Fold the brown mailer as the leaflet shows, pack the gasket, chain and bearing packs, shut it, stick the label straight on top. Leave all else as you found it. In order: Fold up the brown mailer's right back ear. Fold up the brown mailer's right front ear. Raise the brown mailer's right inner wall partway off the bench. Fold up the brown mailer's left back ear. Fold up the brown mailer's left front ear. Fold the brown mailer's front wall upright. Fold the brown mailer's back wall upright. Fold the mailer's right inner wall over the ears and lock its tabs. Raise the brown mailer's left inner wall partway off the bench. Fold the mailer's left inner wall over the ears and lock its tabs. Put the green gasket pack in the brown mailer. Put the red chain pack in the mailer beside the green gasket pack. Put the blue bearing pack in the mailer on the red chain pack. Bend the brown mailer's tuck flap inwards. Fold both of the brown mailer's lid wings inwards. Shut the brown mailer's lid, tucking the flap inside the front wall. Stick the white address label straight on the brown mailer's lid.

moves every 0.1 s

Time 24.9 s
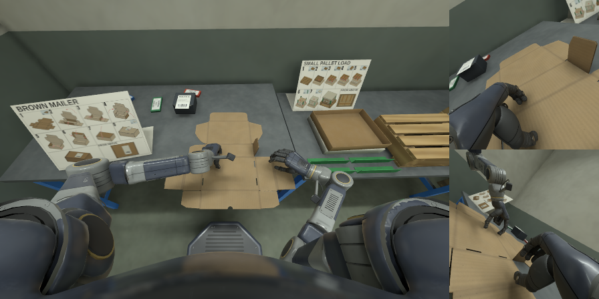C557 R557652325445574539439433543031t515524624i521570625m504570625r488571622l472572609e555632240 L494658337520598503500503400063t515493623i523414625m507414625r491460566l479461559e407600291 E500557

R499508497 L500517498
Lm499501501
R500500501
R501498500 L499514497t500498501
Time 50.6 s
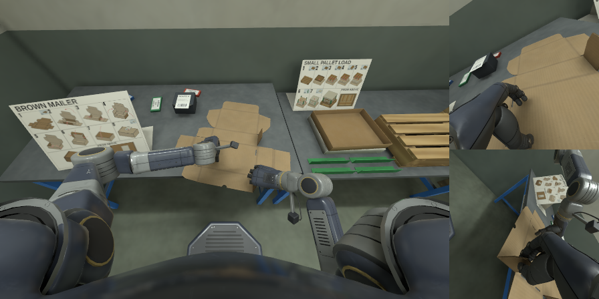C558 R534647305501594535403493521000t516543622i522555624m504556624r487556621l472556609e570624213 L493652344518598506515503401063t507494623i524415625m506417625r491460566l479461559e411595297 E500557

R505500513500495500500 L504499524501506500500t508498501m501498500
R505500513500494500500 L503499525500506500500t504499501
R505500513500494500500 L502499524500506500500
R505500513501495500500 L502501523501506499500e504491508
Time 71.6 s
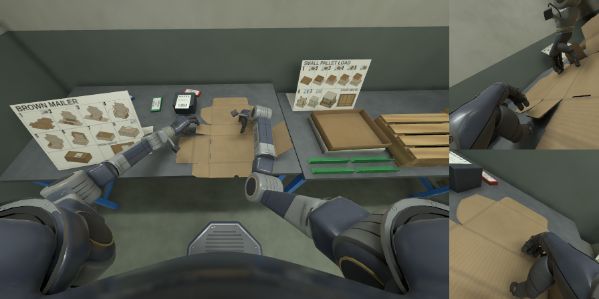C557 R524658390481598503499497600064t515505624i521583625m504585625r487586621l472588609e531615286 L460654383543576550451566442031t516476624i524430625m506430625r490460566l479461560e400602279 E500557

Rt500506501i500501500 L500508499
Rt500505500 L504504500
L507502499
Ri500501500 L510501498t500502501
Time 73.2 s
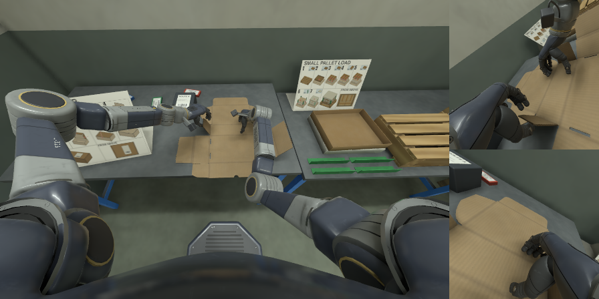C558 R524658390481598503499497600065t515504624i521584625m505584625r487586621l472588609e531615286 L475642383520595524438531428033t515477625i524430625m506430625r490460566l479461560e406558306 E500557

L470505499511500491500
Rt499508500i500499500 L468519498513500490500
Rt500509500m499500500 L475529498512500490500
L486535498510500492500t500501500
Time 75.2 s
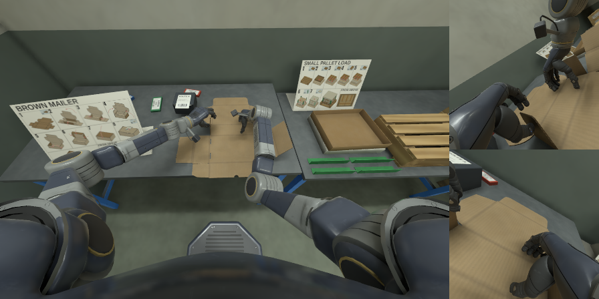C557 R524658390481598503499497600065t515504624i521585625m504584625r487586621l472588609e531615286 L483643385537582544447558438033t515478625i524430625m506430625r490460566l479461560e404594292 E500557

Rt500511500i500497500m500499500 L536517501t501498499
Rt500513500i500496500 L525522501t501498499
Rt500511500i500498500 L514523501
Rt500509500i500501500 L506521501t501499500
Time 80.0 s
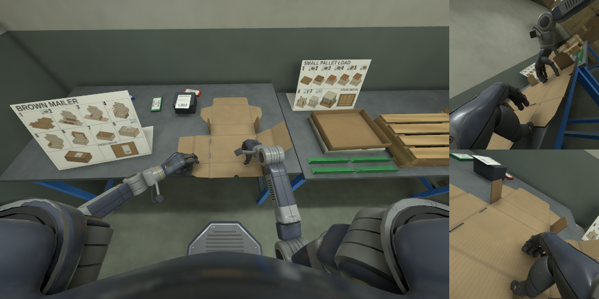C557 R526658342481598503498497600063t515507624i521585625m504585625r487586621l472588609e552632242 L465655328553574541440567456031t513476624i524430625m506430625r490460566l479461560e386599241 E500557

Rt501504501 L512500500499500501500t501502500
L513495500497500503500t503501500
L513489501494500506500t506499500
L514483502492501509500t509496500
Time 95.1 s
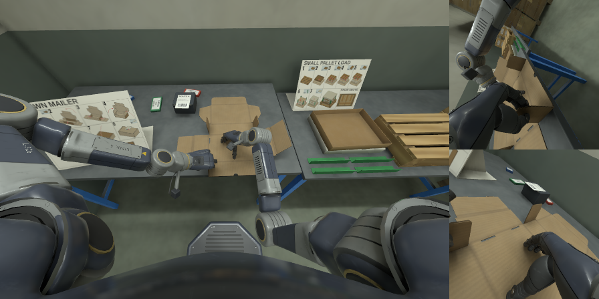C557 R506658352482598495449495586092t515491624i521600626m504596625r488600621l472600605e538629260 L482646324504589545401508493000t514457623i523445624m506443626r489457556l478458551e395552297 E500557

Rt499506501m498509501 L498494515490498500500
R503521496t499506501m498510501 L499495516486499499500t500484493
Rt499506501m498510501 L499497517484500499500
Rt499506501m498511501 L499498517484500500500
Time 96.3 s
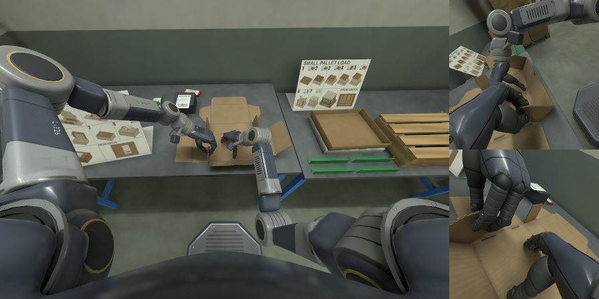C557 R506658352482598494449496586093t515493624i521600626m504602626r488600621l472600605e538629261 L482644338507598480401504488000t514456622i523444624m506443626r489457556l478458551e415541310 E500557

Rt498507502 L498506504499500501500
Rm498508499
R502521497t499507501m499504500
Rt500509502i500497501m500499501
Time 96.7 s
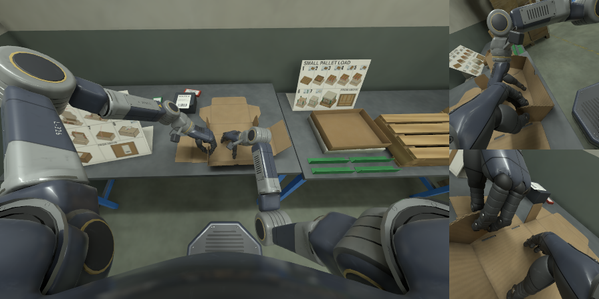C557 R506658352483598494449496586096t515492624i521600626m504607625r488600621l472600605e538629261 L482644338507598480401504488000t514456622i523444624m506443626r489457556l478458551e415542310 E500557

Rt500515502i500494501m500496501 L499509508e498510501
Rt500519503i500492502m500494502 L499513515502500501500e497517502
L498516518503500501500e497520502
Rt499518503 L498517516504500501500e495520500
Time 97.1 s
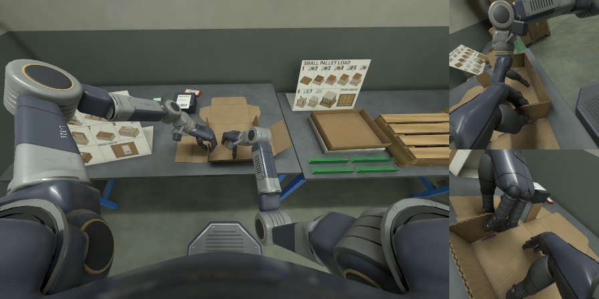C557 R506658352483598494449497586092t516492624i521592628m505607624r488600621l472600605e538629261 L482647344506598483401504488000t512455622i523444624m506442627r489457556l478458551e415547311 E500557

Ri500499500 L498517512507500501500e492519498
Rt499521503i500499500 L499516508509500501500e490515496
Rt499522503i500498500 L499511505506500501500e493510497
Rm499493502 L499507502t504486494m500510495
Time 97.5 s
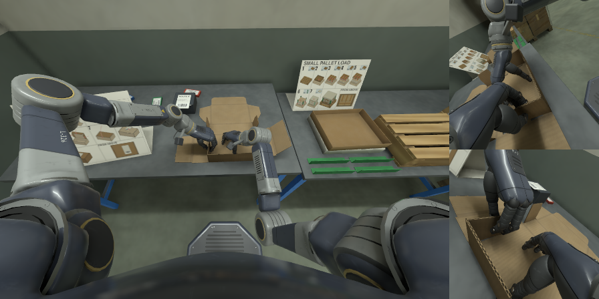C557 R506658352483598494449497586091t516493625i521591628m505607625r488600621l472600605e538629261 L481651347506599491401505489000t511455622i523445624m506442627r489457556l478458551e412553310 E500557

L499505501501500500500
Rt499522502 L499505501
hold
R501519496 Lt505486494
R501504496
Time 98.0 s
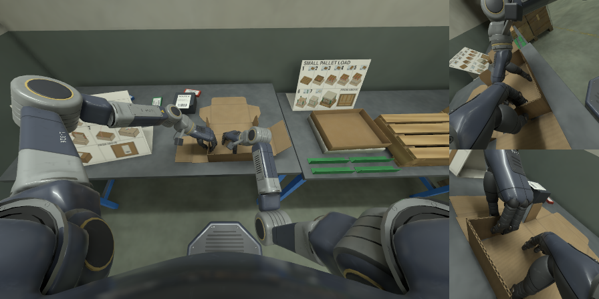C557 R506658352483598493449497586090t516493624i521590628m505607624r488600621l472600605e538629261 L481651347506600492401505488000t511455622i524444624m508442627r489457556l478458551e411553310 E500557

R501485496499501500500t499524502r500499500
R500474499498506498500t500521500i500497500m500492501e491497503
R500472499497512495500t500508500m500496500r500498500l500499500
R500476497496515493500t499479498i500509498m500498499
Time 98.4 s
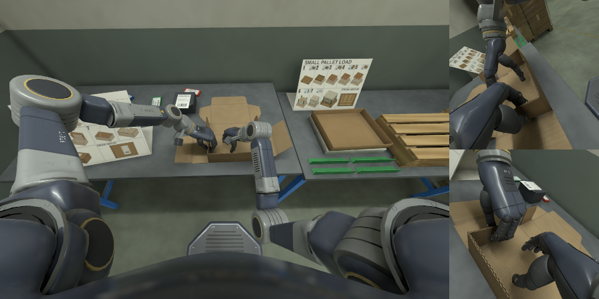C558 R506650350487599491457503590058t516519626i521587628m504599626r488599621l472599605e535628261 L481651346506599492401505488000t512455622i524444624m508442627r489457556l478458551e411553308 E500557

R500478498496515492500t499484498i500501498m500489499r500489501l500491504 Lt506485494i498507498
R501479501496515492500t500484498i500506498m500498499r500498501l500501500
R501480501496515493500i500504499m500501500r500501500
R501482499496515493500
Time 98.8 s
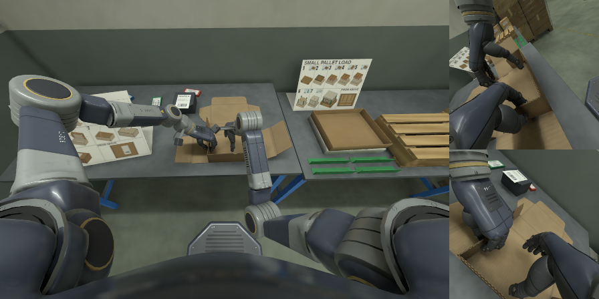C558 R507640350495599487480512597080t515499625i521594626m504595625r488595622l473595607e529625266 L481651346506599492401505488000t513455622i523444625m508442627r489457556l478458551e411553308 E500557

R500485496496514492500t500498500
R501491482497510494500
R502498467
R503516469
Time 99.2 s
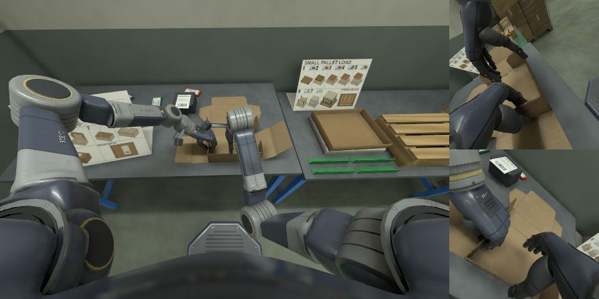C558 R507636342501599483496517598083t515497625i521596625m504596625r488597621l473596607e528625264 L481651346506599492401505488000t513455622i523444625m508442627r489457556l478458551e411553308 E500557

R502535483500500500500t500501500i500499500m500499500r500499500l500501500
R501542494t500503501i500498501
R501539500t500501500i500499500r500498500l500498501 Lt507486494m498511495
R501530502t500503500i500498500m500499500r500497500
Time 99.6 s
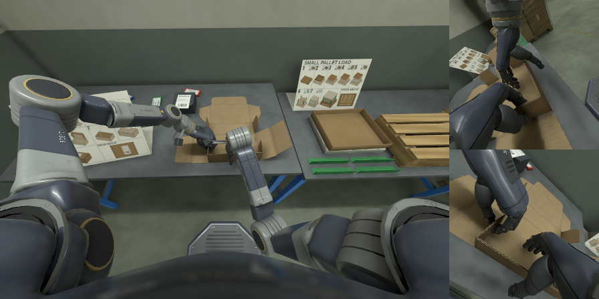C558 R507652338501599483496517598080t515499625i521595626m504595625r488595621l473596607e535629255 L481651346506599492401505488000t513455622i523444625m508442627r489457556l478458551e411553308 E500557

R500520502t500513501i500493501m500497500r500496500l500497501 Lt506488495i499506498m498509496
R500511502t500503500i500497500m500496500 Lt502495498i500503499m499504498
R501508500t500505500i500497500r500497500l500498501 L500502499t500501500i500499500m501500500
R501509500t501513499i500493500m500497500r500496500l500497501 Lt500502500i500498500m501498500
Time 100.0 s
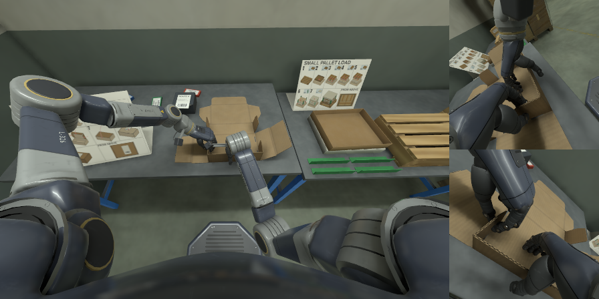C558 R507656340500599485496515599070t515505625i521590626m504591625r488591621l473593608e537630255 L481651347506600492401505488000t512456622i523443625m508441627r489457556l478458551e411553309 E500557

R501510500t501527498i500487500m500494500r500497500 L500501499t500499500i499500500m501500500
R501511500i500488500 L500500499t501500500i500499500m500499500
R502512499t501512499i500491500m500498500 L500498499t501501500i500498500m500498500
R502513499t501505499i501495500 Lt502511501i500492500m499493499r500501504l501502502
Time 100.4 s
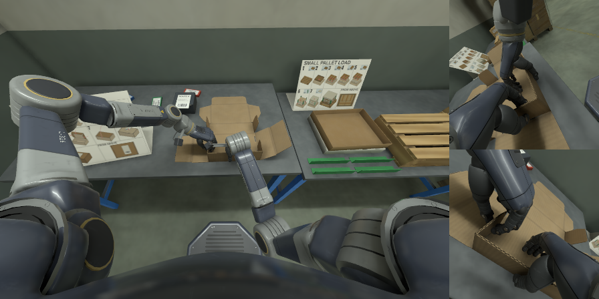C557 R507657341500599487496513599051t515519625i520585626m504586625r488589621l473590609e537630255 L481651346506600492401505489002t512458622i523442625m509439627r489457556l478458551e411553309 E500557

R502514500t500496500i501498500r500499500 L501498502t502507501i500498500m498499499r500501503l500501503
R502514500t500490500i501501500m500501500l500499500 L500497509503500500500t501512501i501494500m499495499r501503504l501503503
Rt500490500r500499500 L500494517506500501500t501505501i501499500m499499499r500501505l501501505
Rt500493500i501504501m500503501 L499493521508500501500t501508501i500494500m499495499r500500504l500500503
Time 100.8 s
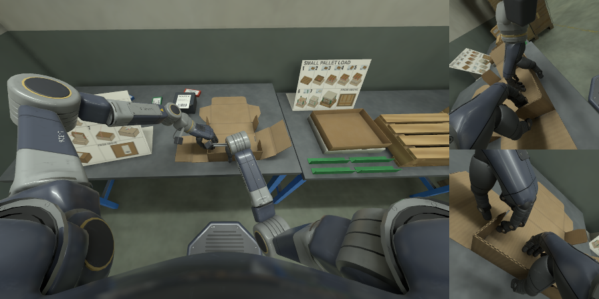C557 R507657342499599487496513599060t515508625i520583625m504584625r488588621l473589609e537630255 L481650350505600497401505489020t514470624i524435625m507434626r490460561l479461555e411552309 E500557

Rt500496500i501505501 L499493521508500500500t501504501i500498500m499499500r500501503l500500503
Ri502506501m500504501 L499493521508500500500t500506500i500494500m500495500r500500502
Ri502507500m500505501 L500493521508500500500i500496500r500500502l501501502
Rt500501500i502508500 L500496514506500500500t500503500r500500502
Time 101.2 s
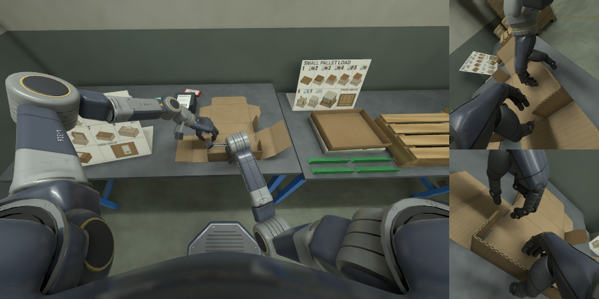C557 R507657342499599487496513599064t515504624i520582625m504584625r488587621l473589609e537630255 L481646360505599509401506490031t515476624i524430625m506430625r490460564l478461558e411552309 E500557

Rt500502500i502509500m500506501 L500499506
Rt500503500i502510500 Lr500500501l500500501
Rt500503500m500506501
Rt499503500i502511500m500506501 L500501501m500501500
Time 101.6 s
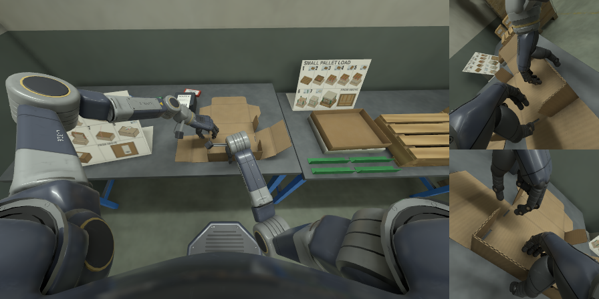C557 R507657342500599487496513599064t515505624i521583625m504585625r488587621l473589609e537630255 L481646362505599512401506490033t515477624i523429625m506429625r490460566l479461559e411552309 E500557

R502514498t499503500m500507501 L499501513
R502515498i502512500m500507502 L498501529i500501500
R502516498t500503500 L498502538
Ri503513500 L499503540t500499500
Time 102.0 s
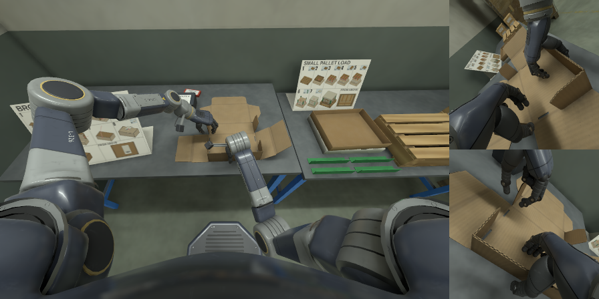C557 R507657342500599488496512599062t515507624i521584625m504585625r488587621l473589609e537630256 L480646372505599511401506490032t515477624i523430625m506430625r490460566l478461560e416557312 E500557

R502517498m499508502 L499502541
R502518498i503514500 L498502539
L498502526
Ri503515500m499509502 L499501511
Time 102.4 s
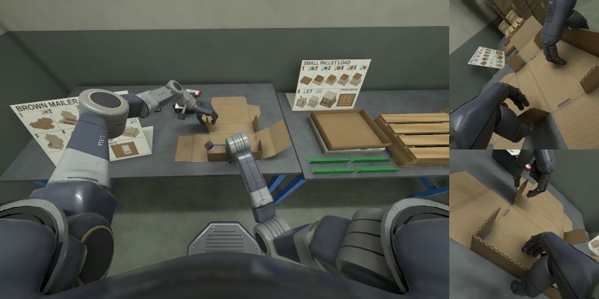C557 R507657342500599488496512599061t515508624i521583625m504585625r488587621l473589609e537630255 L479647386505599511401506490031t515476624i523430625m506430625r490460566l478461560e429566317 E500557

Rt500501501i503516500
Ri503517499 L499501502t500498500i500502500m500502500
Rm499509501 Lt500496500i500501500
Ri503518498m499509501 Lt500499500i500501500
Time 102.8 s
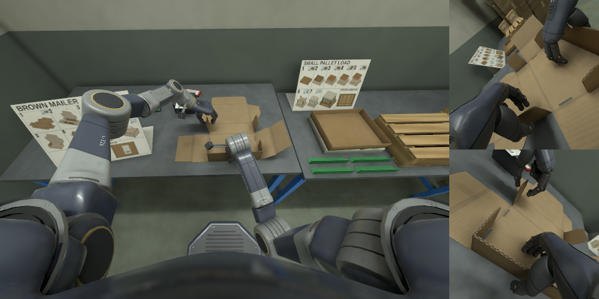C557 R507657342499599489496511599062t515507625i521584626m504586626r488587621l473589609e537630255 L479646387505599511401506490029t515475624i523431625m506431625r490460566l478461560e429566317 E500557

Lt500496499i500502500m500502499
Ri504518498m499509501 Lt500499500i500501500m500502500
Rt500501500i504519497 Lt500498500m500501500
L501502502t501493498i500503499m500503499r500500498l500499499
Ri504519497m499509501 Lt500501500i500501500m500499500r500499500l501500500
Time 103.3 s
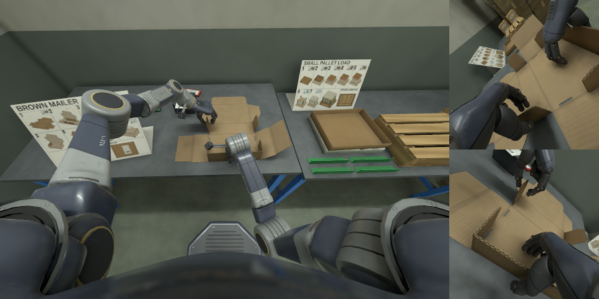C557 R507657342500599489496511599065t515507625i522589625m504586625r488587621l473589609e537630255 L479646387505599512401506490022t515470624i523433625m506434625r490460566l478461559e429566317 E500557

Ri502515498 Lt500495499i500503500m500503500r500500499l501500499
Lt500490498i499505499m500505499r500500497l501500497
R502518499i501511499 Lt500502501i500500501m500500501r500500501l500500501
Rt500501500m500510502 Li501499501m500499501
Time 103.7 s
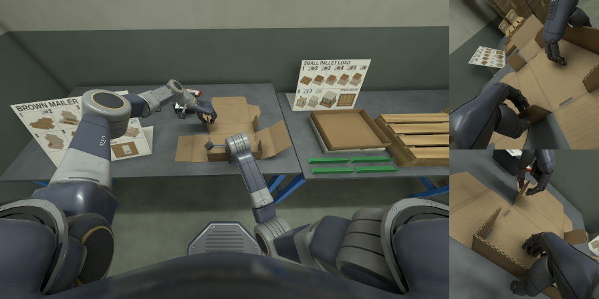C557 R507657342499599489496511599066t515507625i523591625m503586625r488587621l473589609e537630255 L479647387505599512401506490012t516464623i523437625m506437624r490460564l479461558e429566317 E500557

Ri500510499 Lt499504502i501500501m500501501l500500502
Ri500509499 Lt500498500m500502500
Ri500508499 Lt500498500i500503500m500502500
L501501502t500497499i500502499
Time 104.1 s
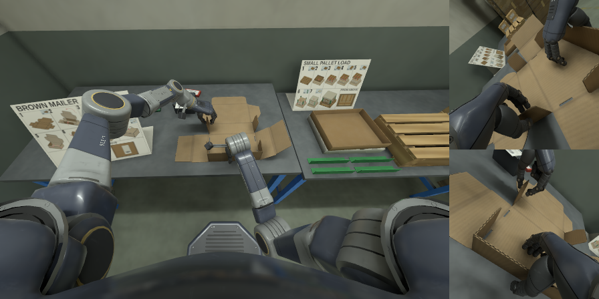C557 R507657342499599489496511599066t515507624i522590625m503586625r488587621l473589609e537630255 L479647387505599512401506490016t515468624i524437626m506437625r490460566l479461560e429566317 E500557

Ri499507500m501511502 Lt501492498i499505499m500504499r500500498l500500498
Ri499506500 Lt500499500i500501500m500501500r500501500l500500499
Rt501502500 Lt500495499i499503500m500503499r500500499
Ri498505500 Lt501489497i499506498m499506498r500500497l501499498
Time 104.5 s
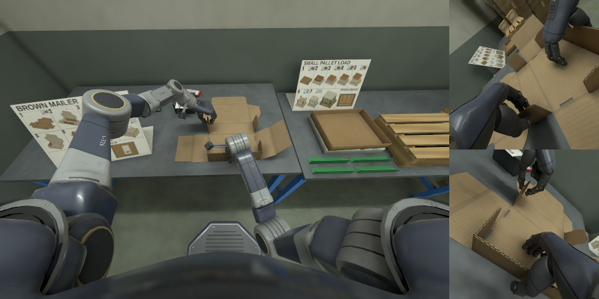C557 R507657342499599489496511599066t515507624i522590625m503586625r488587621l473589609e537630255 L479646387505599512401506490009t516464624i523440625m506440625r490460566l479461559e429566317 E500557

Rm502512502 Lt501487495i499507497m499507497
Ri498504500 Lt501490496i499506498m500505498r500500497l501499497
Ri498504500 Lt501490496i499505498m500506497r500500497
Ri498503500 Ll500500498
L501501501r500500497l500500498
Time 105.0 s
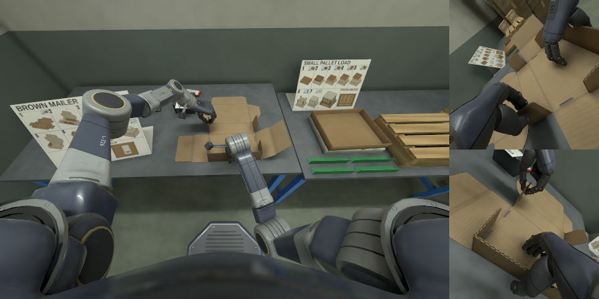C557 R507657342499599489495511599066t515507624i522589626m504586625r488587621l473589609e537630255 L479647387505599512401506490000t516458622i522445624m506443623r490460560l479460555e429566317 E500557

Ri498502500m502512502 Li500505499l500500498
Rt501502500 Lr500499497l500499498
L501497495t501490496m500506498l500499498
Ri498501499 L501493487501500500500
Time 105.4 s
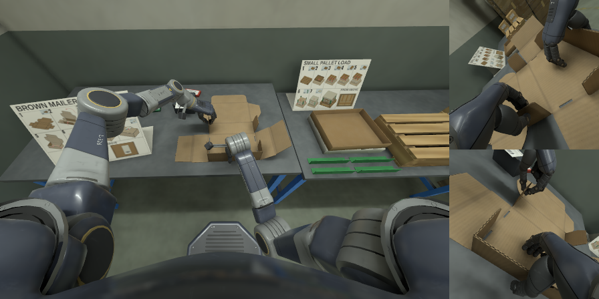C557 R506657342499599489495511599065t515507624i522589626m504586625r488587621l473589609e537630255 L480645385505599512401506490000t516458622i523445624m506444624r490459557l478459552e428565316 E500557

L501493484507500501500t501489496i499506498r499499499l500499499
Ri498501499 L501496484513500501500
Ri498501500m502514502 L501497484517500500500t503487496m499506498r500499499
Ri498500501 L502497483518500500500
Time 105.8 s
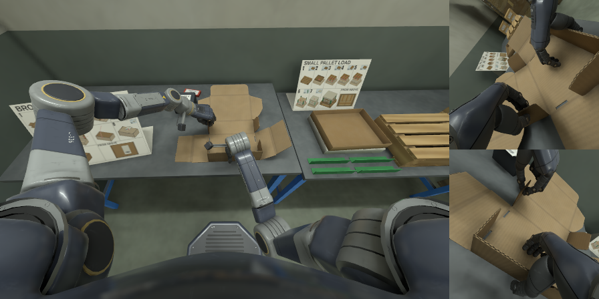C557 R507657342500599489496511599064t515507624i521588625m504585625r488587621l473589609e537630255 L479644380504594533401507490000t514458623i523446624m506444624r490458556l478458551e415557311 E500557

Rm502515502 L503499482518501501500
L503501483518501501500t504486494i499507498m500507497r500499499
Ri499499501 L503502483518501500500
Rm501515502 L502503482518501500500
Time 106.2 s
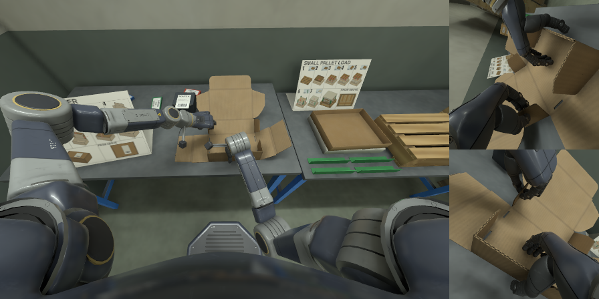C557 R507657343499599489496511599064t515507624i521588625m505586625r488587621l473589609e537630255 L480643374503582558401508493000t515458623i524446625m506444624r490457556l478458551e404559305 E500557

Rt500501501 L502504482518500501500
Ri499499500m501515502 L503504483518500501500
L503502488512501500500t504485494i498508497m499508497
Ri499498500m501515501
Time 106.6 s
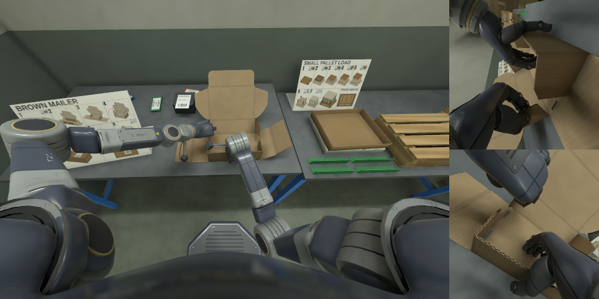C557 R507657343499599489496511599066t515506625i520588625m505586625r488587621l473589609e537630255 L480644370502568574401509495000t515459623i524446625m506445625r490457556l478458551e397569298 E500557

Rt501500500i500499500m500511501r500499500
Rt501504500i500497500m500502501r500494500l500495500 L502499498500500500500
Rt501509500i500495500m500498500
Rt501511500i500495501
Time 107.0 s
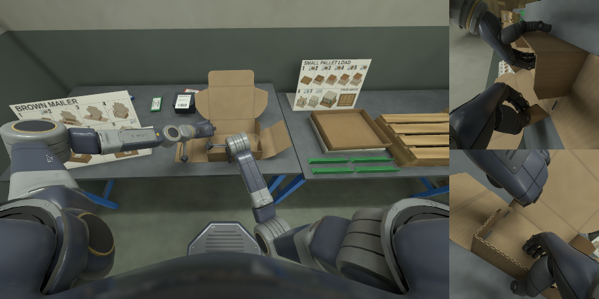C558 R507657342499599489495511599063t515508624i520587625m504585624r488582621l473584609e537630255 L480644370502567574401509495000t515459623i524446625m506445625r490457556l478458551e397570297 E500557

Rt500505501i500497501 L502500497
Rt500501501i500498501 L502503491t504484494m500508496
Rt500499500 L502508483501500500500
Ri501499501m500500501 L502512480502500500500
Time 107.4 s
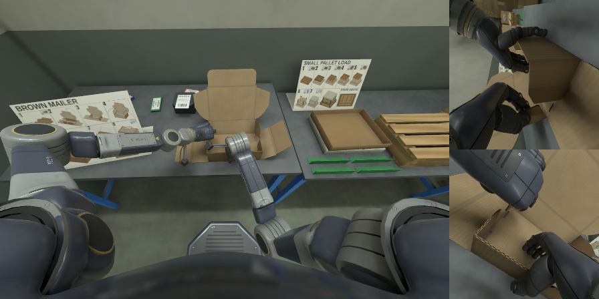C557 R506657343499599490495510599065t514507624i520587625m504585625r488582621l473584609e538630254 L480646366502566575401509494000t515459623i523446625m506445625r490457556l478458551e396571296 E500557

Rt501501500 L502515481502501500500
Rt501500500 L502516484503501501500t505483493
L503516488505500501500
Ri501500500 L503516491506500500500
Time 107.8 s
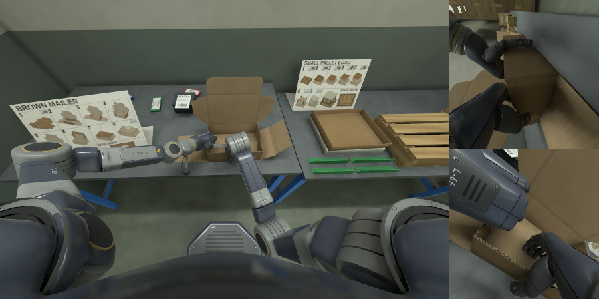C557 R507657343499599490496510599065t515505624i521587625m505585625r488582621l473584609e537630255 L481651361502560580400509495000t515459623i523446625m507446624r490457556l478458551e394581291 E500557

L502515493507500500500
L501511496505500501500
hold
L501509498500501501500t503484494
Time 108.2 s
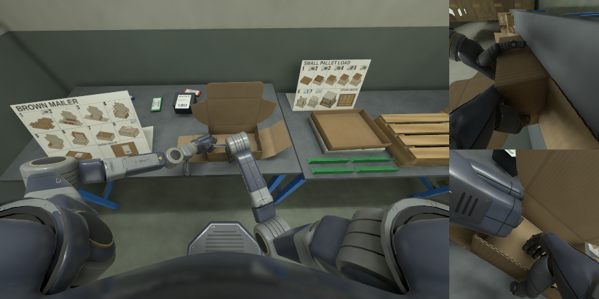C557 R507657343499599489496511599066t515505624i521588625m505585624r488582621l473584609e537630255 L481653360501556583401509495000t514459623i523446625m507446624r490457556l478458551e394589286 E500557

hold
Ri500500501
Rt500501501
R503513496m499501501r500501500l500501501
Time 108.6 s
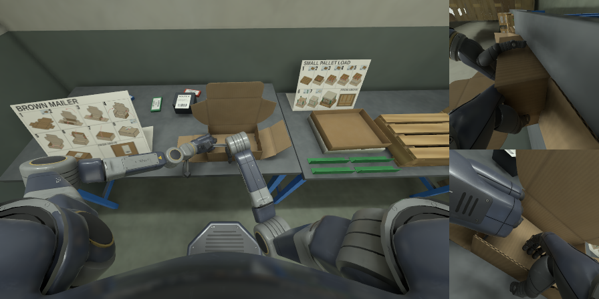C557 R506657343499599489496511599067t515505624i521588625m505586625r488582621l473584609e537630255 L481653360501556583401509495000t513459623i523446625m507445624r490457556l478458551e394588286 E500557

R503507495t500500501i500501500m499502500r500504500l500503501
R502502496t500497500i500504501m499506501r500510500l500506500
R501496497i500501500m500504500l500507498
R501485498t500495499i500503500m500507500r500508500l500507497
